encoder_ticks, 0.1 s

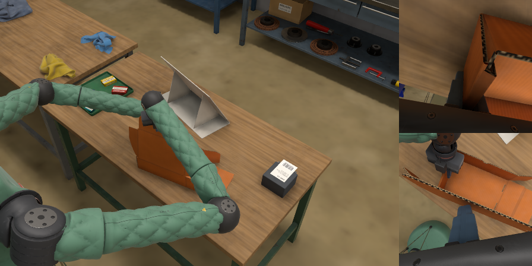R joints 67 34 -69 111 65 -89 24, 753 -23 1085, 24 18 -95, 73 -69 5, 0. L joints 70 28 -94 75 96 -84 57, 795 105 815, -39 -8 -92, 20 -98 0, 9. Torso joints 801. Base. Camera -77 -874 2251, 56 42 -71, 61 -79 1
2815,2432,1261,3314,2783,1033,2321,0,2840,2362,976,2897,3137,1091,2697,9,801,0,0,2048

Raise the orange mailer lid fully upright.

2815,2431,1261,3310,2783,1034,2318,0,2838,2357,966,2885,3139,1096,2686,6,800,0,0,2048
